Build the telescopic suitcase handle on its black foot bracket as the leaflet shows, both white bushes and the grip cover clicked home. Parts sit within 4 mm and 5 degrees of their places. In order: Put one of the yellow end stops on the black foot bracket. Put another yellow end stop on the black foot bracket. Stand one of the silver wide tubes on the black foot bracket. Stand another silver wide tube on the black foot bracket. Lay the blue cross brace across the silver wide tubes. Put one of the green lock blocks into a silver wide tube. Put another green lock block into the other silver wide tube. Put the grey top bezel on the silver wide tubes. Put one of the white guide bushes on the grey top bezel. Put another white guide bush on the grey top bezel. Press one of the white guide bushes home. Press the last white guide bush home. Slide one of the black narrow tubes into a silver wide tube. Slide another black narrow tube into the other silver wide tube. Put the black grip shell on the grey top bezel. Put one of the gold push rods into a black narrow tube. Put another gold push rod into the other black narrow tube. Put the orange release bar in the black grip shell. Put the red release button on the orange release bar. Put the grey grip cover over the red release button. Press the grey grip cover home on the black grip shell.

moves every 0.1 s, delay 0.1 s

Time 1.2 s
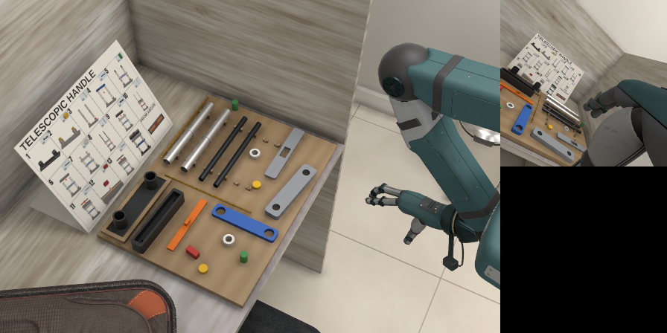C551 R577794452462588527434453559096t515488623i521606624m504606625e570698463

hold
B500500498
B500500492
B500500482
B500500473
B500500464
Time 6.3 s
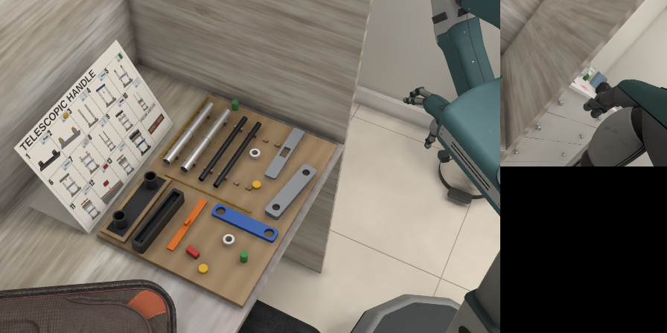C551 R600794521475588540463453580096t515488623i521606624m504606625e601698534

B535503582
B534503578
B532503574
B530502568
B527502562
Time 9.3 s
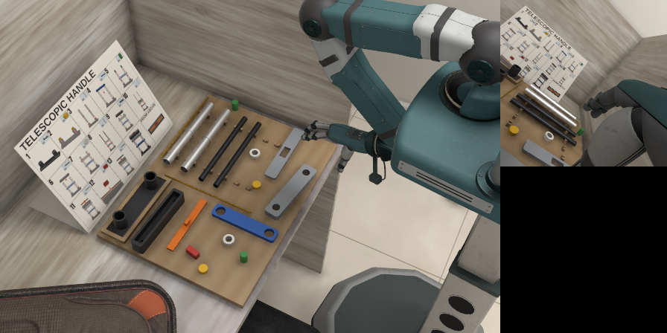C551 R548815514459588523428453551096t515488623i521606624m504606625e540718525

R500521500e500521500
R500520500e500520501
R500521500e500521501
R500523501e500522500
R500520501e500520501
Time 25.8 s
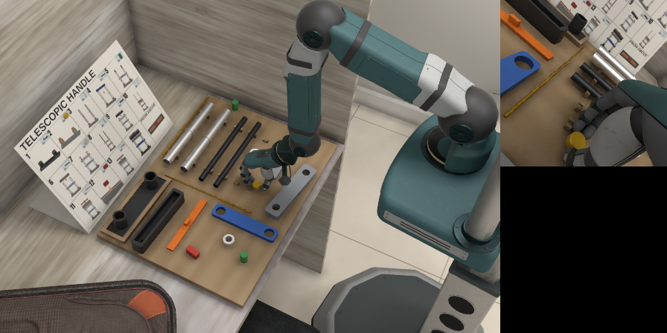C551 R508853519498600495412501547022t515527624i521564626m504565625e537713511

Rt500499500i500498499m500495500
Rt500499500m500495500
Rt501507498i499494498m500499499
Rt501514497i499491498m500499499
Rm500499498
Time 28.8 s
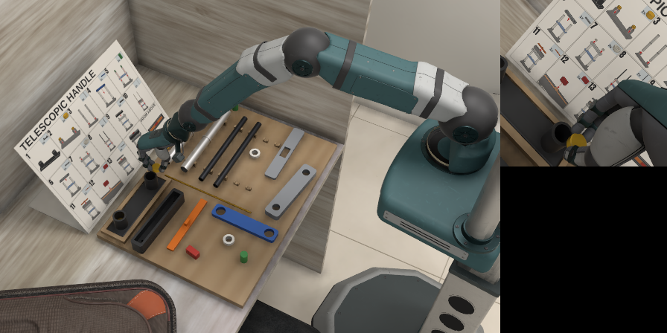C551 R442837521499600494406501534016t515530624i521560626m504561625e531722501

hold
R498501499
R495503497
R491505494499501501500
R489506493498501501500
R492506494
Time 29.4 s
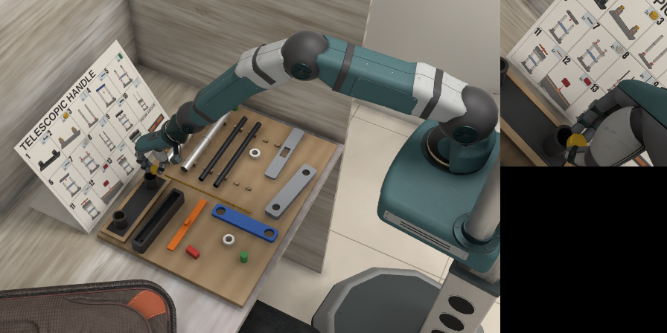C551 R440839520498600493406501534016t515530624i521560626m504561625e530724501

R496506497
R499504499
R500504500
hold
hold
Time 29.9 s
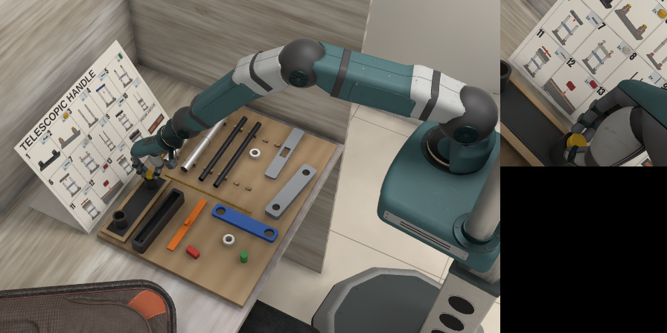C551 R438841519498600492406501535016t515530624i521560626m504561625e529728500

Rt502512496i500492497m500497499
Rt500504499i500497499m500499500
Rt500499500i500501500m500501500
Rt500497500i499503500m500504500
Rt500496500i500506500m500506500
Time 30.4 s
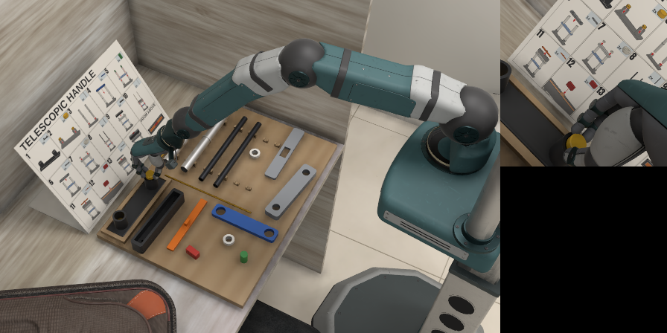C551 R438841519498600492406501535018t514527624i521560626m504561624e529728500

Rt501492500i500513500m500511501
Rt501494500i500511500m500512502
Rt501498500i500506500m500508501
Rt500501500m500502500
Ri500499500m500498500
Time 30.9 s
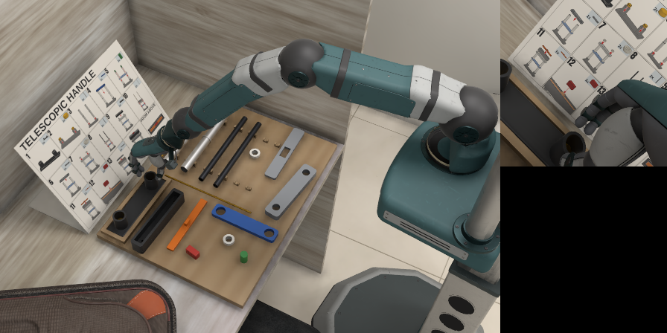C551 R438842519498600492406501535036t515522624i521572626m504573625e529728500

R500499500
R500497500
R501494501t500497500i500503500m500503500
R504490504
R508488509501501500500
R515490518501501500500
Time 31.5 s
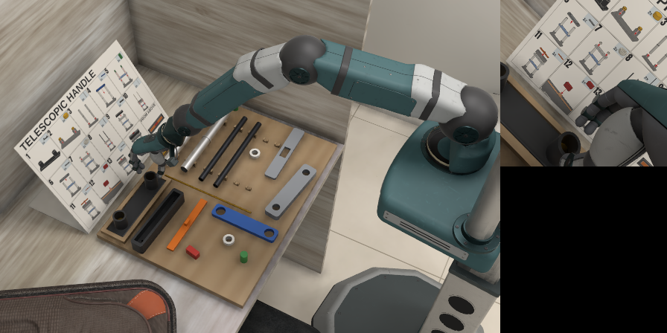C551 R439839520498600493406501535039t515520624i521574626m504574625e530726500

R523496527502502499500
R530501535503503499500
R534505540503503499500
R536507542503504498500
R537508543504504498500
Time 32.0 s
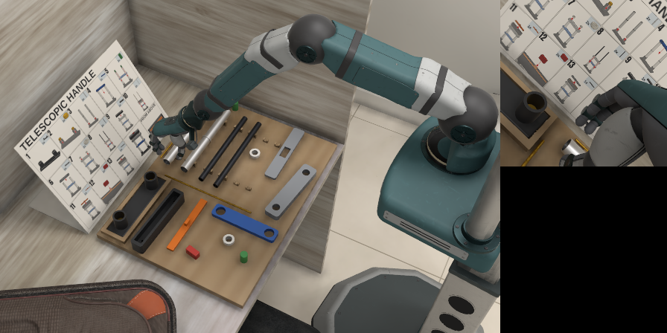C551 R453838535499600497408500539041t515519624i521574626m504575625e534719507

R537507543504504498500
R536507542504504498500
R533507539503504498500
R529506534503504498500
R521504525
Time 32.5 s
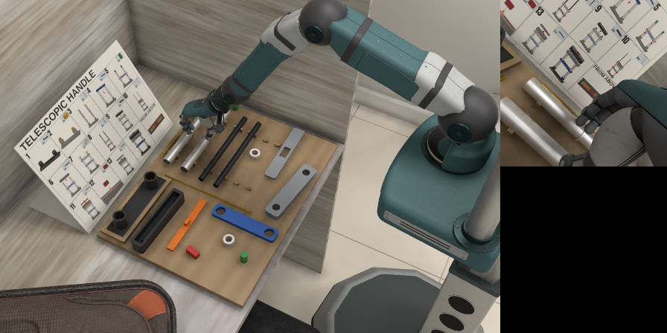C551 R470842555502600503411500546041t515519624i521574626m504575625e539716519

R514503516
R507501508501501500500
hold
R501500502500500500500
R500500501
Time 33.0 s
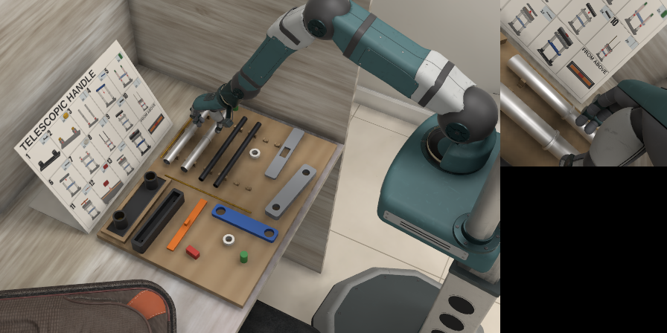C551 R475843561502600505412500548041t515519624i521574626m504575625e542716523

hold
R500500500
R500504499
R501509499
R501513499
R501515500
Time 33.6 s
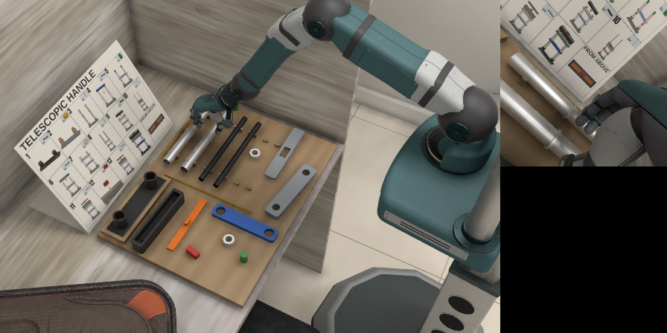C551 R475844561502600504412500548041t515519624i521574626m504575625e542718523

R501514500
R501512500
R500508500
R500506500
hold
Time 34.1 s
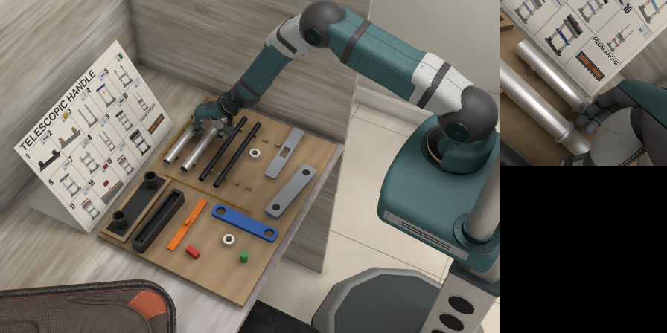C551 R476851561503600504412500548040t515519624i521574626m504575625e540723524

hold
hold
R500501500t500506500i500494500m500496500
hold
Rm500496500
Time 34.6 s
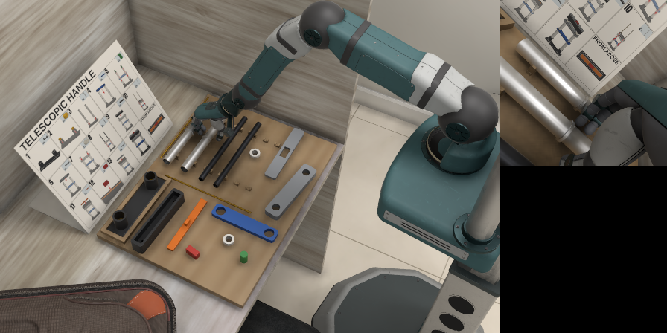C551 R476851561502600505412500548038t515520624i521574626m504572625e540723524

Rt500504500i500494500m500496500
Rt500504500i500494500m500496500
Rt500504500i500494500m500496500
Rt500504500i500494500m500496500
Rt500504500i500499500m500496501
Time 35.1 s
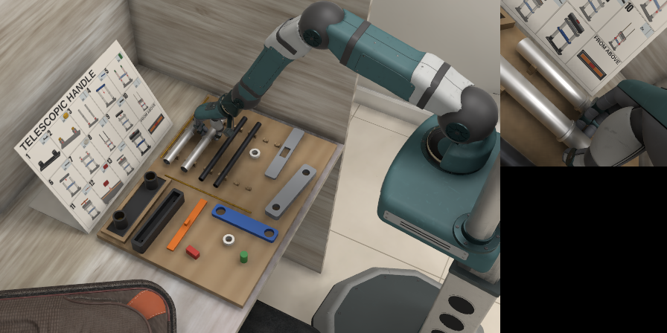C551 R476851561502600505412500548023t515527624i521564626m504566625e540723524

Rt500499500m500498500
Rt500506498i500494498m500499499
Rt501512497i499489497m500497498
Rt501517495i499487496m500496498
hold
Ri500487496m500495498
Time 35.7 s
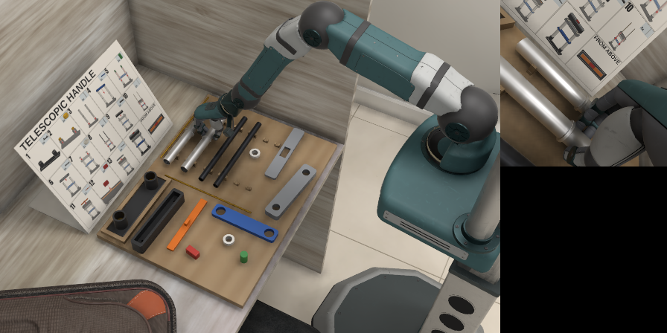C551 R476851561502600504412500548019t515529624i521563626m504564625e540723524

hold
hold
R500496500
R500492499
R498485497501498500500
R495480493502496500500
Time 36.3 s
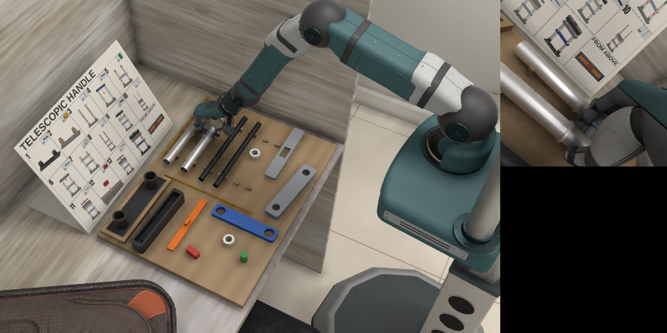C551 R476849561502600505412500548019t515529624i522562626m504563625e541722524

R489477487505492501500
R484477481507489501500
R479478476509486502500
R477481473510484502500
R475482471511483503500
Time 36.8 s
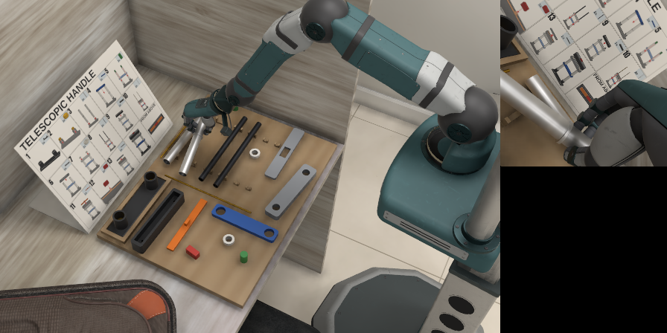C551 R468838553498599516405493531019t515529624i522562626m504563625e540714518

R474482471511483503500
R474482471511484503500
R475482470512484503500
R475482470512484504500
R475482470512485504500
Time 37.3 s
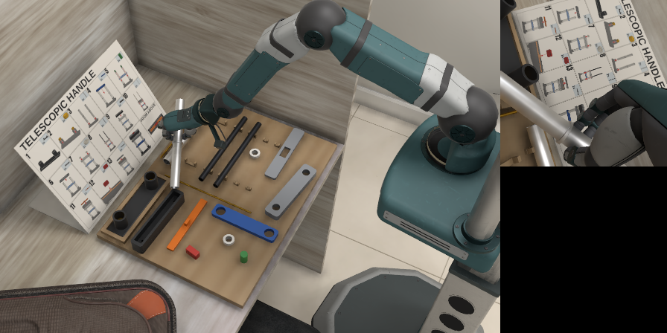C551 R455829540486593534401486499019t515529624i522562626m504563625e537710509

R475483470512485504500
R477485471513485503500
R480488471513485503500t503516495m501496499
R483490472513486503500
R485491474514486503500
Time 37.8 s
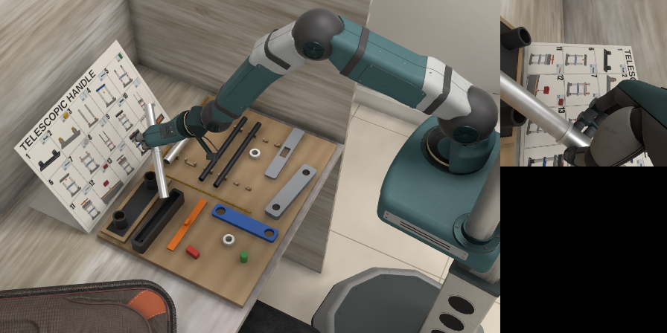C551 R443821526470582549406484470019t515529624i522562626m504563625e535709500

R485492474515486503500
R485493474515486503500
R485493474514487503500
R485492473515487503500
R486492473515487503500
